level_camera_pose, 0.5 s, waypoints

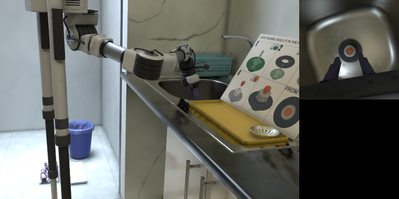R 231 391 1410, 33 94 7, 23 0 -97, 45. Base. Camera 1196, 1 28 96, 100 -4 0
R558598602533594507523500403045 B500500500

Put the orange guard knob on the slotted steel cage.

R549574600533594508524500403045
